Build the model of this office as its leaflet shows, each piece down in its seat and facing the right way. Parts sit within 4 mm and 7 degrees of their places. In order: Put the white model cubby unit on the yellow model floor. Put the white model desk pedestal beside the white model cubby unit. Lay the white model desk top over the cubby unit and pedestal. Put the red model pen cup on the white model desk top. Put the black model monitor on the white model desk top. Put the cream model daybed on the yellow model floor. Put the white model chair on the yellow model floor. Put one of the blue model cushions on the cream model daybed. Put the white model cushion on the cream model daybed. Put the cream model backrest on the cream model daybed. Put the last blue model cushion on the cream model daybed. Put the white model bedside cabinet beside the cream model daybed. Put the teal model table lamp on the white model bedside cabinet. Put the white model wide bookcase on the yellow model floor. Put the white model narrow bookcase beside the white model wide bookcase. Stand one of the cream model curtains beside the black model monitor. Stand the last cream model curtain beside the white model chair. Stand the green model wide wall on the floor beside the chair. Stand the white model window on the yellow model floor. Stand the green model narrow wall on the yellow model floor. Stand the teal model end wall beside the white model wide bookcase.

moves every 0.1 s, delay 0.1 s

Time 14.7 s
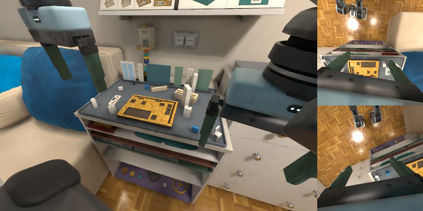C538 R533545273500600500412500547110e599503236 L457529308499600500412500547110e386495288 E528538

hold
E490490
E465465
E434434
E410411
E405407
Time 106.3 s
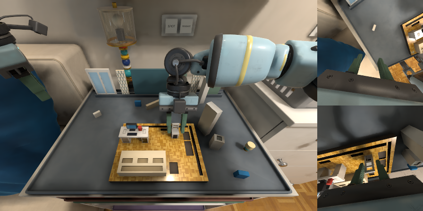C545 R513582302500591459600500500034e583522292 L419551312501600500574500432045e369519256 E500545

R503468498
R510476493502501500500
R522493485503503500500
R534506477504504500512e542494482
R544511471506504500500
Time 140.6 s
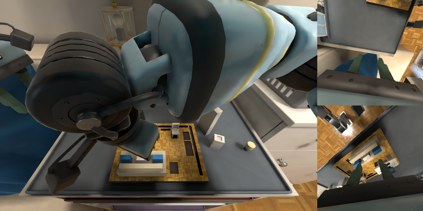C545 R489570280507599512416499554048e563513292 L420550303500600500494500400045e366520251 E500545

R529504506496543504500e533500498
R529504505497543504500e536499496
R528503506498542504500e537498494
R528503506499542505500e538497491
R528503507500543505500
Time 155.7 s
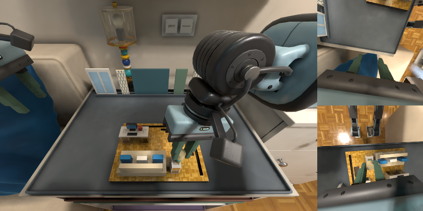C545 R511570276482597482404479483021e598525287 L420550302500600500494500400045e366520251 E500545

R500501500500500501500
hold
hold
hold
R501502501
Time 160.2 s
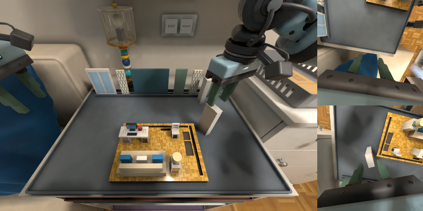C545 R542558312500600500409500459040e610522279 L420550303500600500494500400045e366520251 E500545

R500508500
R500517500
R500522500e503508500
R500522500e504507499
R500519500
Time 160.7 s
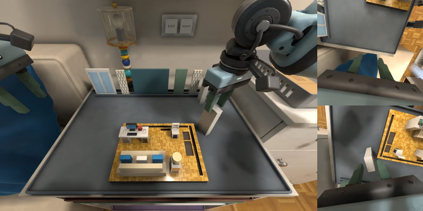C545 R542567311500600500409500459040e611525279 L420550303500600500494500400045e366520251 E500545

R500515500
R500509501
hold
hold
R499499500500500500478
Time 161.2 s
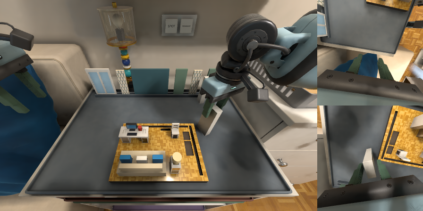C545 R542571312500600500409500459040e612527279 L420550303500600500494500400045e366520251 E500545

hold
R500500500
hold
hold
R500500500500500500495
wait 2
R500487499
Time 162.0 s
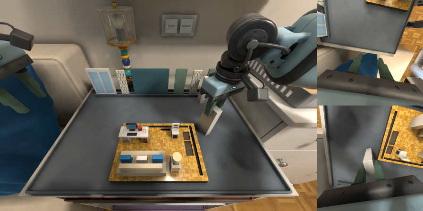C545 R542571312500600500409500459022e612527280 L420550303500600500494500400045e366520251 E500545

R500474499500502500500
R497474497500513501500
R495482495500525501500
R493491494500535501500e498488498
R491497492500541501500e497487498
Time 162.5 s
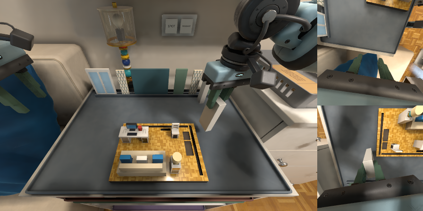C545 R540561310499600500400499492022e610521279 L420550303500600500494500400045e366520251 E500545

R491500492501543501500
R491500492501543501500
R491500492501544501500
R491501492501544501500e496490499
R492501492501543501500e494488499
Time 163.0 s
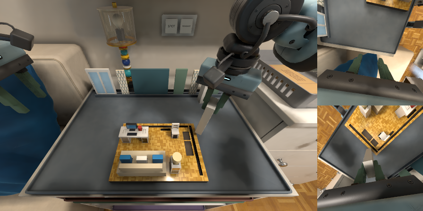C545 R535561305499600503426497567022e609516279 L420550303500600500494500400045e366520251 E500545

R492500492501543500500e495488499
R492500492501543500500e492488500
R491500492501544500500e492488500
R492500492501544500500e491487500
R492500491501544500500e490487500
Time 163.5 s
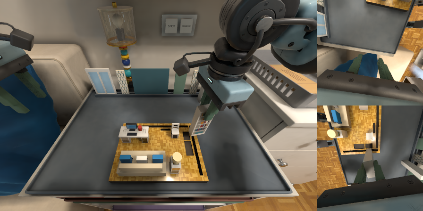C545 R531561301502600505498495600022e604510278 L420550303500600500494500400045e366520251 E500545

R492500491501544499500e489487500
R492501491501543499500e488487500
R492500492501543499500e489490501
R492500491501544499500e489498505
R492501491500544499500e489497504
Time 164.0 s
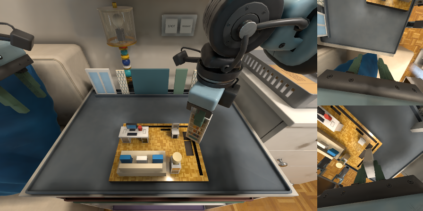C545 R526561296507600503571493570022e599505279 L420550303500600500494500400045e366520252 E500545

R491500491500543499500e490498504
R492499491500542499500e491500504
R493501492500538499500
R495504494500527499500
R496507496500516500500
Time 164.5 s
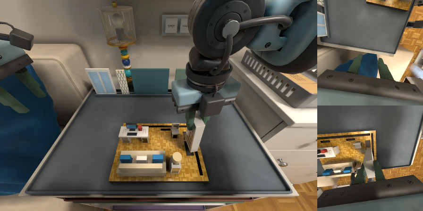C545 R523562292509600497599491511022e595503281 L420550302500600500494500400045e366520251 E500545

R498505498500508500500
R500502500
hold
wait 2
R500501500
R500503500
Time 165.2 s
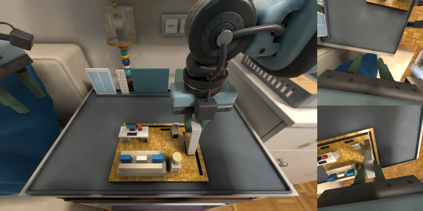C545 R522564291509600496600491500022e594503281 L420550302500600500494500400045e366520251 E500545

R500504500
R500504500
R498502502
R497500503
R500500501501500502500
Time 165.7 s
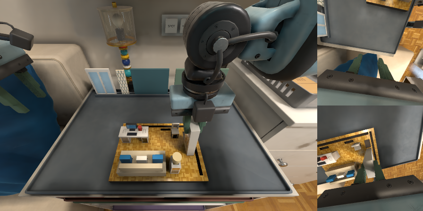C545 R521565292509600496600491500022e593504281 L420550302500600500494500400045e366520251 E500545

R503501499503500505500
R505502498504500507500
R505502498503500507500
R503503499
R501503499
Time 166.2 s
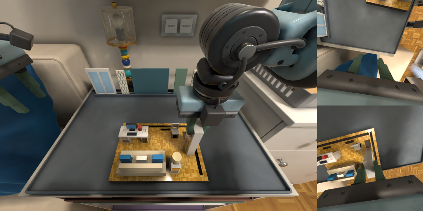C545 R523566291500600500600500500022e600506279 L420550303500600500494500400045e366520252 E500545

hold
hold
hold
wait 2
R501501500500500500510
hold
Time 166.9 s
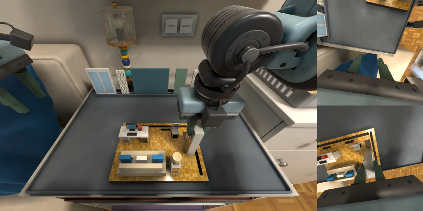C545 R524567291500600500600500500022e600506279 L420550302500600500494500400045e366520251 E500545

hold
hold
R499493500
R499481500
R501474501e501497498
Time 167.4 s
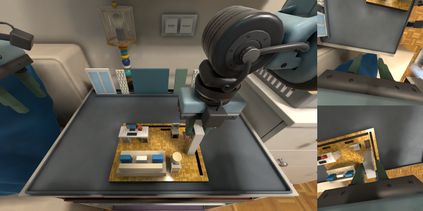C545 R524566291500600500600500500032e600506279 L420550302500600500494500400045e366520251 E500545

R503475505e502502500
R508483517501499500500
R513492532503498500500
R518498545504498500508
R522499553505497500500
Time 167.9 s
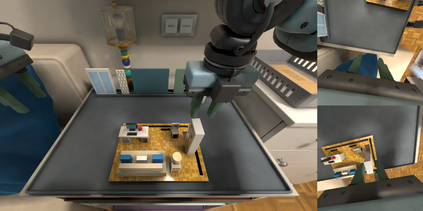C545 R528555301500600503600500502032e603508278 L420550303500600500494500400045e366520252 E500545

R525499557506497500500e506507500
R525499558506497500500
R524498558506497500500
R524498559507497500500
R523499557507497500500
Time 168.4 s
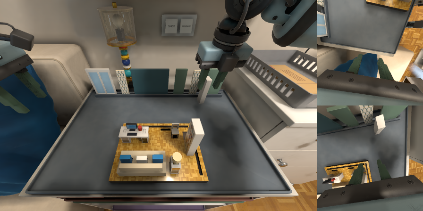C545 R541555332499599513600500507040e604513280 L420550303500600500494500400045e366520252 E500545

R522499553506497501500
R517503542505498501500
R510509526
R504511513
hold
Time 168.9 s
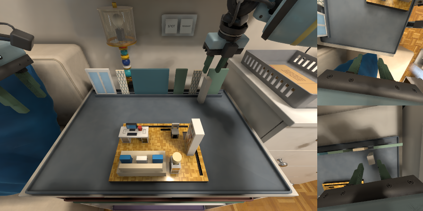C545 R550557353498598520599500511040e600517284 L420550303500600500494500400045e366520251 E500545

R500501501
R500500500501500500500
hold
hold
hold
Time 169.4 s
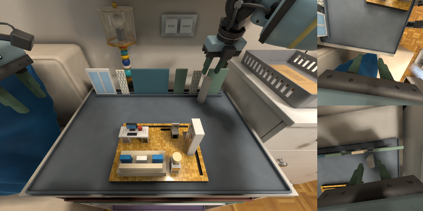C545 R550558354498598521599500511040e601517284 L420550303500600500494500400045e366520251 E500545

R499508500e501499499
R500517500500499500500
R500522500
R500523500
R500521499
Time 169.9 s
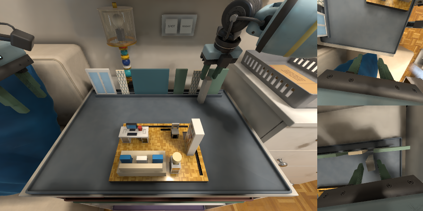C545 R550566354498598521599500512040e602519284 L420550303500600500494500400045e366520252 E500545

R500516499
R500509500
hold
R500500500
R500500500500500499478
hold
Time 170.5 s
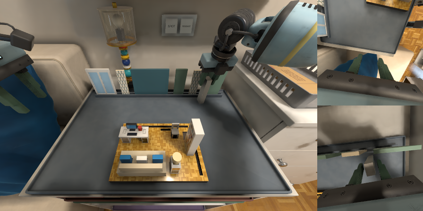C545 R550571354498598521599500512040e603522284 L420550303500600500494500400045e366520251 E500545

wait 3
R500500500500500500495
hold
hold
R499494499500498501500
R498489497500495501500
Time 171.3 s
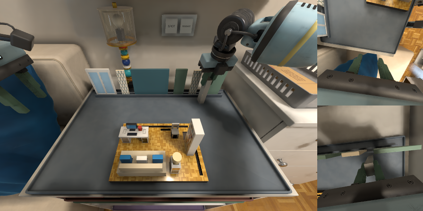C545 R550571354498598521599499512021e602522284 L420550303500600500494500400045e366520251 E500545

R495489493501487500500
R491494487501477500500
R488496482500468501500
R485496478499462502500
R484495476499460502500
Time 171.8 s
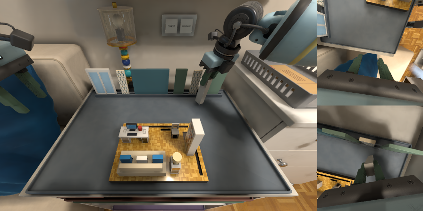C545 R546567347489598519587500550021e606522282 L420550303500600500494500400045e366520251 E500545

R484495475500459502500e506503497
R485495476500459502500e503500498
R485495476499459501500e499502501
R485495475499459501500
R486496475499459501500
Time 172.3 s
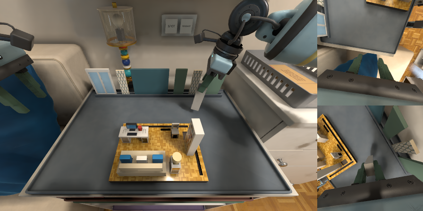C545 R536564332476597502519503598021e607524282 L420550303500600500494500400045e366520251 E500545

R487496475498459501500
R487495475498458500500
R487495475498459500500
R488496475498459500500e486497507
R489495476498459500500
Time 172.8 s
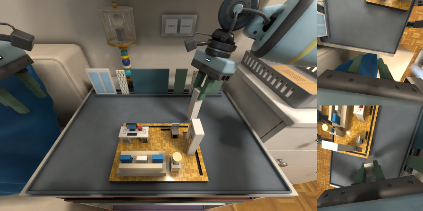C545 R529562318483597481445506583021e601525286 L420550303500600500494500400045e366520251 E500545

R489495476499460500500
R489496476499459500500e482490506
R489496477498459499500e481477502
R489496479499461499500e481474500
R491500481499465499500e485482500
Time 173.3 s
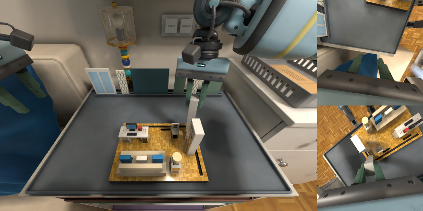C545 R523559306502596473403508521021e592517288 L420550302500600500494500400045e366520251 E500545

R495509488499477499500e491496502
R498516495499490500500e497506503
R499513499
hold
R500500500501500500500
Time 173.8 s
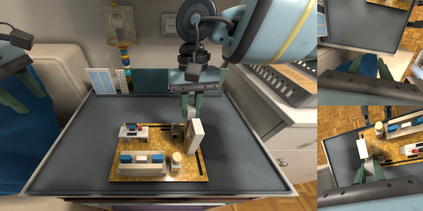C545 R522564302509596473400509500021e589517289 L420550302500600500494500400045e366520251 E500545

hold
R500499500
hold
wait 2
R500502500
R500504500500499500500
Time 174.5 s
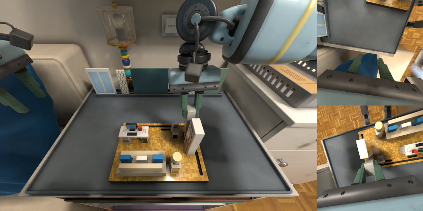C545 R522564302509596474400509500021e589517289 L420550302500600500494500400045e366520251 E500545

R500504500
R500504500
R499502501
R498501503
R500501501502500502500
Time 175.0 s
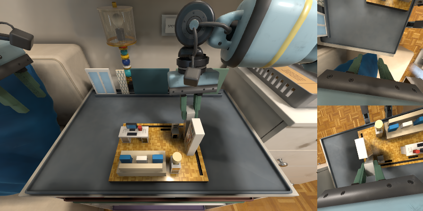C545 R521565303509596473400509499021e589518289 L420550302500600500494500400045e366520252 E500545

R503501498504500505500
R505501497505500507500
R505502497504501506500
R503503498502501504500
R502503498501500501500
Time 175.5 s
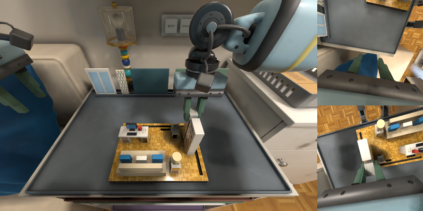C545 R523566301500598479400500500021e595520287 L420550302500600500494500400045e366520252 E500545

hold
hold
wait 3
R500500500499500500511
hold
hold
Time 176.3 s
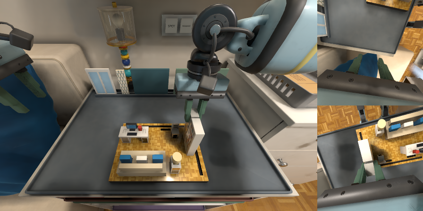C545 R524567301500598479400500500032e597520287 L420550302500600500494500400045e366520251 E500545

hold
R500494500 L504503506500500497489
R500482500 L512508516500500491500
R501471500e497483496 L521515529500499484500
R502464500501502500500e498480494 L528520541501499478500
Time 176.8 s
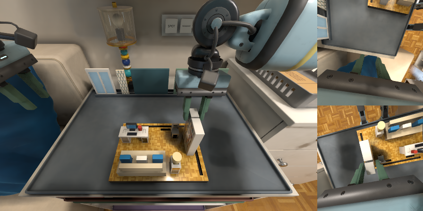C545 R524563301500598479400500500032e596519286 L422552306507600500494501400034e367521253 E500545

R511469500502509500500e508484490 L533520549502499475500
R525484501502520499500e524491484 L534516554501499475500
R537495501503530499513 L534507556501499477500
R545498502505537499500 L532497559502499480500e528512536
R549499502505540498500 L528488558502499485500e535506537
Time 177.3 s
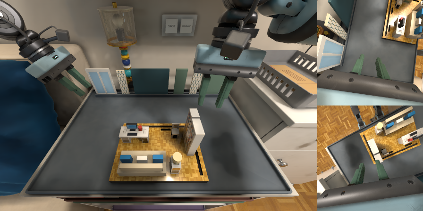C545 R536551302495599485406500534044e610512275 L441560335551586502498503400034e377529270 E500545

R548499501504539497500 L523481553501499489500e540499535
R548499501503539496500 L518479545501499492500e541495532
R549499501503540496500 L513484534500499495500
R549499501503539495500 L508489521500499497500
R548499501502538495500 L504494509501500499500
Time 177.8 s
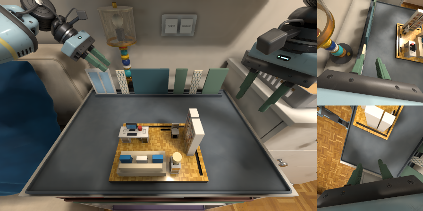C545 R563551303494600497455500589045e628515258 L451552359564577503500504400034e396527284 E500545

R541499500501533496500e516504477
R530499500500524497500 L499500500
R518499500500514497500
hold
hold
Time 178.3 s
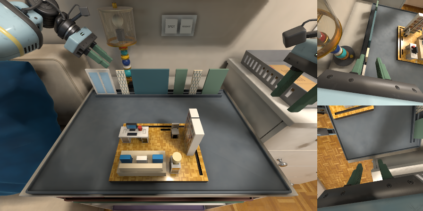C545 R580550303500600500500500600045e633517251 L452551360565576504499505400034e397527285 E500545

hold
R500500500500500500500
hold
B500495500
B501488500
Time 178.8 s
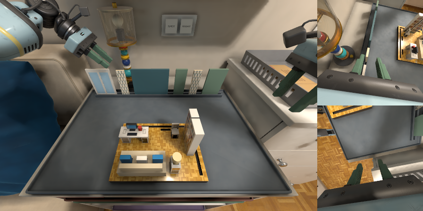C545 R580550303500600500500500600045e634517251 L452551360565576504500505400034e397527285 E500545

B502481500
B503479500
B502483500
B501491500
hold
